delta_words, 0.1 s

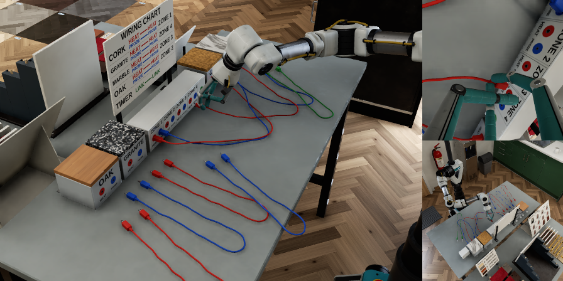R -17 872 1273, -38 89 24, -76 -45 47, 21, tips 0 37 173, 6 0 199, -8 -1 200. Base. Camera 936, 0 62 78, 100 0 0

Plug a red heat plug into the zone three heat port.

R left 22 down 15 near 29 ccw 4 open 3t500500499i484497494m515497495 B500500500
